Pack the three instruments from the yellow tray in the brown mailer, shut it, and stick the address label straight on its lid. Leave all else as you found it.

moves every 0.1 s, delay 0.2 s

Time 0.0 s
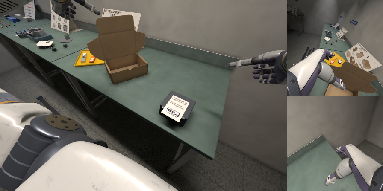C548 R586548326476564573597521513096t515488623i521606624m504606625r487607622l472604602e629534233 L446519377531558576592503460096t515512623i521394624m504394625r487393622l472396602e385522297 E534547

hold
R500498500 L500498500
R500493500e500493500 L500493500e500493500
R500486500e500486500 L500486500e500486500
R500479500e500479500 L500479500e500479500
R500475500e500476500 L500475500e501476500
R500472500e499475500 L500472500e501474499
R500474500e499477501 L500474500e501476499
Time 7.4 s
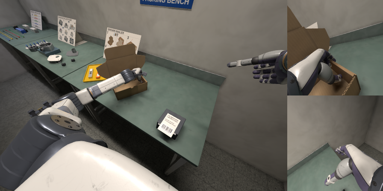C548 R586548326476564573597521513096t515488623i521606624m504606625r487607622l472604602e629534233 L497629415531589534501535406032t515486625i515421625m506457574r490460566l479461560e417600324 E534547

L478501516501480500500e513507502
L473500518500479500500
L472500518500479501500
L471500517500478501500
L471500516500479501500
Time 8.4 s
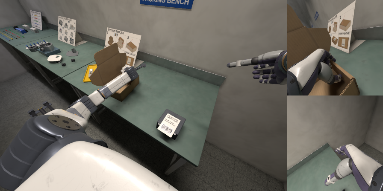C548 R586548326476564573597521513096t515488623i521606624m504606625r487607622l472604602e629534233 L474629428505589546556536425033t515486625i515420625m506457574r490460566l479461560e428605326 E534547

L497498501498511499500e481491499
L498488500499510499500
L500476500
L501467500500502499500
L502465500499503499500
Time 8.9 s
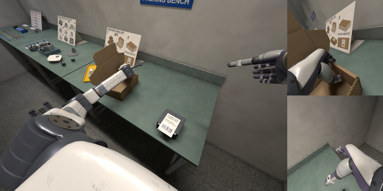C548 R586548326476564573597521513096t515488623i521606624m504606625r487607622l472604602e629534233 L471626429510589544549534420033t515486625i515420625m506457574r490460566l479461560e424602326 E534547

L506460499499507496500
L513455498499512493500e490481507
L522452498497515490500
L529451499495516489500
L535452501493517489500
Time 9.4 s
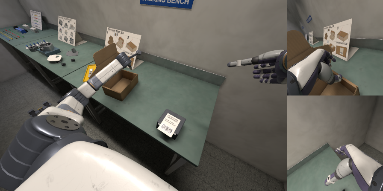C548 R586548326476564573597521513096t515488623i521606624m504606625r487607622l472604602e629534233 L477604429523589540540528413033t515486625i515420625m506457574r490460566l479461560e420594330 E534547

L538452502492517489500
L538454501491516490500
L538455500490516491500
L538455498488516491500
L538456496487515492500
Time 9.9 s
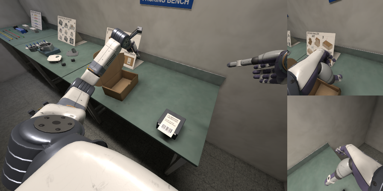C548 R586548326476564573597521513096t515488623i521606624m504606625r487607622l472604602e629534233 L494583428545587520520512403033t515486625i515420625m506457574r490460566l479461560e428587338 E534547

L539455492486514493500
L539457489485513495500
L538456484484513496500
L538457481484513498500
L537458478483512499500
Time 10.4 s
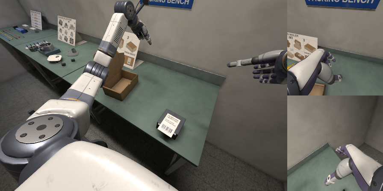C548 R586548326477564573597521513096t515488623i521606624m504606625r487607622l472604602e629534233 L513561423556582487495487401033t515486625i515420625m506457574r490460566l479461560e448572348 E534547

L536460477483510500500
L531465479485508501500
L524473482488506502500
L514484489493504501500
hold
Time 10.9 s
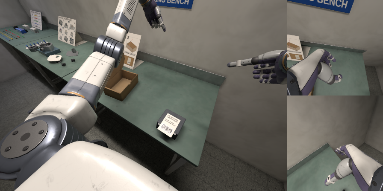C548 R586548326476564573597521513096t515488623i521606624m504606625r487607622l472604602e629534233 L530542412552573456478461411033t515486625i515420625m506457574r490460566l479461560e469547350 E534547

hold
hold
hold
hold
hold
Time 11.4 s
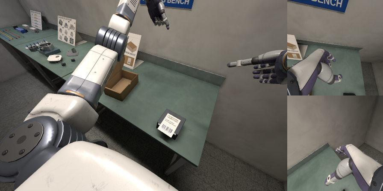C548 R586548326476564573597521513096t515488623i521606624m504606625r487607622l472604602e629534233 L532539409550571451476458413033t515486625i515420625m506457574r490460566l479461560e473539348 E534547

Ri499500500m500495500r500499500
Ri497500500m500471496r500482501l500495503
Ri495500500m501447477r501452490l503467506
Rm502449460r502438461l507440489
Ri497500500m502470456r502458450l507444460
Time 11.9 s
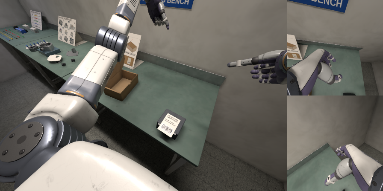C548 R586548326476564573597521513093t515488623i519606624m504586623r488594623l472600605e629534233 L532539410550571451476458413033t515486625i515420625m506457574r490460566l479461560e473540348 E534547

Rr501484463l502472455
Rm500499490r501498482l501495473
Rm500500497
Rr500500495l501500498
Rr500500498l501500498 B500502500
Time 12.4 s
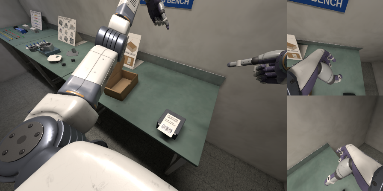C548 R586548326476564573597521513072t515488623i515605624m506544576r490540570l478538564e629534233 L532539410550571451476458413033t515486625i515420625m506457574r490460566l479461560e473540348 E534547

B500506499
Rr500501499l500500498 B500511497
B500517496
B500522495
Rl500501499 B500527495
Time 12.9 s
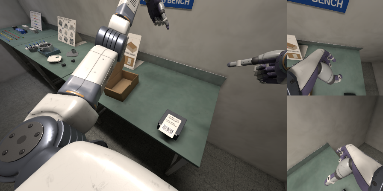C548 R586548326476564573597521513072t515488623i515605624m506544575r490540566l479538561e629534233 L532539410550572452476458413033t515486625i515420625m506457574r490460566l479461560e473540348 E534547

B500531494
B500536492
B500540491
B499544490
B499549490
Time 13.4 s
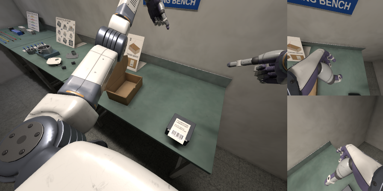C548 R586548326476564573597521513072t515488623i515605624m506544575r490541566l479539560e630534232 L532539410550572452476458413033t515486625i515420625m506457574r490460566l479461560e474540347 E534547

B499552489
B498556488
B497559487
B496563487
B496565486
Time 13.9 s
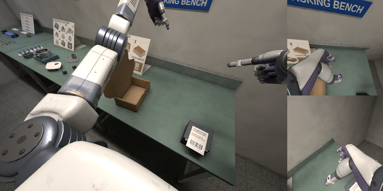C548 R586548326476564573597521513072t515488623i515605624m506544575r490541566l479539560e629534233 L532539410550572452476458413033t515486625i515420625m506457574r490460566l479461560e473540348 E534547

B495568486
B494569485
B493571485
B492574484
B491575484
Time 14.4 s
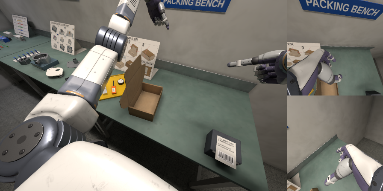C548 R586548326476564573597521513072t515488623i515605624m506544575r490541566l479539560e632534232 L532539410550571451476458413033t515486625i515420625m506457574r490460566l479461560e476540346 E534547

B490576483
B490576483
B489577483
B487576483
B486575483
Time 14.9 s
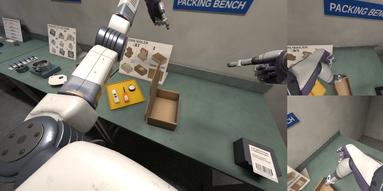C548 R586548326476564573597521513072t515488623i515605624m506544575r490541566l479539560e629534233 L532539410550571451476458413033t515486625i515420625m506457574r490460566l479461560e473540348 E534547

B486574484
B485574484
B484572484
B484571484
B484569484
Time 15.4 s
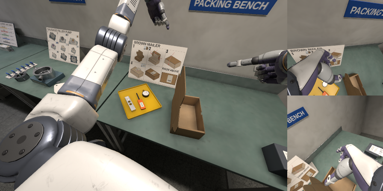C548 R586548326476564573597521513072t515488623i515605624m506544575r490541566l479539560e633534232 L532539410550571451476458413033t515486625i515420625m506457574r490460566l479461560e476540347 E534547

B483566485
B482563485
B483560486
B483559486
B484556487
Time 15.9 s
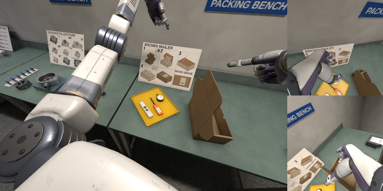C548 R586548326476564573597521513072t515488623i515605624m506544575r490541566l479539560e629534233 L532539410550571451476458413033t515486625i515420625m506457574r490460566l479461560e474540348 E534547

B484552488
B484548489
B485544490
B487540490
B488536491
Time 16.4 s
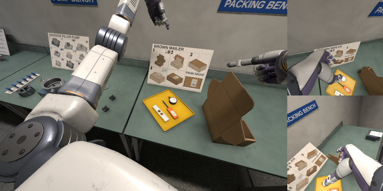C548 R586548326477564573597521513072t515488623i515605624m506544575r490541566l479539560e629534233 L532539410551571451476458413033t515486625i515420625m506457574r490460566l479461560e474540348 E534547

B488533492
B489528493
B491524494
B493520495
R502501500 B494516497
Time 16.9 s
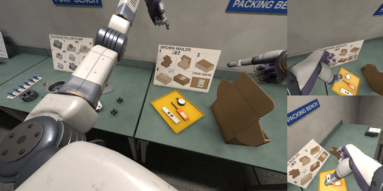C548 R586548326477564573597521513072t515488623i515605624m506544575r490541566l479539560e630534233 L532539410551571451476458413033t515486625i515420625m506457574r490460566l479461560e474540348 E534547

B496511498
B498506498
hold
hold
hold
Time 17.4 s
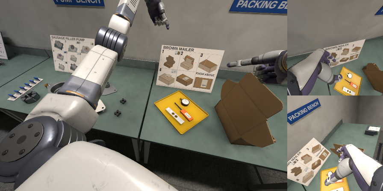C548 R586548326477564573597521513072t515488623i515605624m506544575r490541566l479539560e630534233 L532539410551571451476458413033t515486625i515420625m506457574r490460566l479461560e474540348 E534547

hold
hold
hold
hold
hold
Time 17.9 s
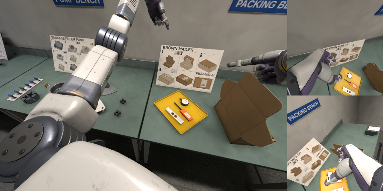C548 R586548326476564573597521513072t515488623i515605624m506544575r490541566l479539560e629534233 L532539410550571451476458413033t515486625i515420625m506457574r490460566l479461560e473540348 E534547

R495513506500505503500t500501500
R488526513500509506500t500502501i500498501
R481538519499514509500
R480541521498516511500t500503501i500497501
R479542520497517512500
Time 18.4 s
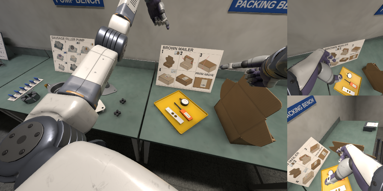C548 R582556330480563575596528503069t515489623i515603624m506544575r490541566l479539560e626537241 L532539410550571452476458413033t515486625i515420625m506457574r490460566l479461560e473540348 E534547

R480540518496516513500t500503501i500499500
R480535515496516514500t500507501i500495501m500500499l500500499
R480533513495515514500t500503500i500499500m500499500l501500500
R481530512495515514500t500511502i500492501m500500499r500500499l500500499e482512523
R482528511494514515500t500500499i500504498m500500501r500500501l500500501e483503519
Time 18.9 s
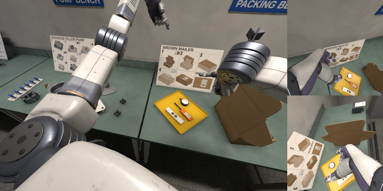C548 R573574338486564576586546477059t515496625i515595627m506544574r490541566l478539559e619545255 L532539410550571452476458413033t515486625i515420625m506457574r490460566l479461560e473540348 E534547

R483525509494514515500t500507501i499500500m500500499r500500499l500500499
R484522507494514515500t500518501i500489501m500500497r500500497l501500498
R485522505494514515500t500498499i500506498m500500501r500500501l501500500e488514513
R485521505493514515500t500494498m500500501r500500502l500500501e489505510
R486519504493513515500i500510497m500500502r500500502e491502508
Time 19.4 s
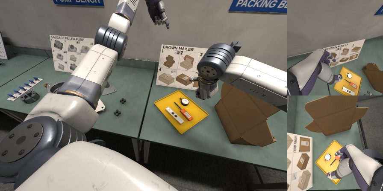C548 R565586343488568572564561453040t515510626i515585628m506544572r490540564l479539558e611549264 L532538410550571452476458413033t515486625i515420625m506457574r490460566l479461560e474539348 E534547

R487519502493513515500t500498499i500501499e493508507
R488517501493514515500i500497500e493515506
R489517500493514515500t500510501i500492501m500500499r500500499
R490516500493513514500t500502500i500497500m500500499r500499500
R491516499492513514500t500510500i500492500m500500499r500500499l501500499
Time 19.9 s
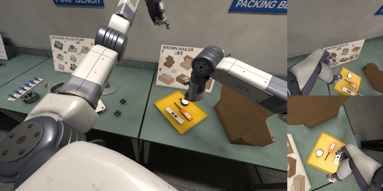C548 R558596344487573567533567434052t515501624i515593626m506544574r490540566l478539559e606554269 L532539410550571452476458413033t515486625i515420625m506457574r490460566l479461560e473539348 E534547

R491516498492513515500t500498499i500500499m500500501r500500501l501500500
R492515497492513515500t500509500i500493500m500500499r500500499l500500499
R493515497492513514500t500497500i500501500m500500501r500500501l500500501
R494514497492513514500t499500500i499500500
R494514496492513514500t500497500i500501500m500500501
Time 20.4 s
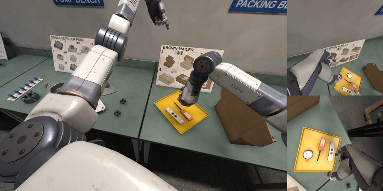C548 R553605343482578559497560420039t515510625i515585626m506544573r490540566l479539559e604564269 L532539410550571451476458413033t515486625i515420625m506457574r490460566l479461560e473539348 E534547

R495514496492514514500i500502500
R496515495491514513500t501509500i501492500m500500499r500500499l500500499
R497514495491513513500t500503500i500497500m500500499l501500500
R498515495490513514500m500500501l501500500
R498514496491513514500t500507499i500494499m500500499r500500499l500500499
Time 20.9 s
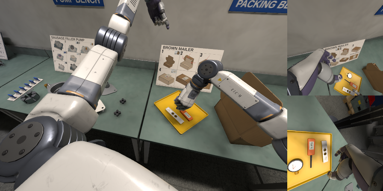C548 R550612340477582552466543417035t515513625i515582626m506544574r490540566l479539559e604573267 L532539410550571451476458413033t515486625i515420625m506457574r490460566l479461560e473539348 E534547

R499514496490514513500t500499500i500500499m500500501r500500501l499500500
R499513496490514513500t501510499i501490499m500500499r500500499l500500499
R500513496490514512500t500498500i500501500m500500501r500500501l500500501
R500514496490513512500t499500500i499500500
R500513497490513512500t499497500
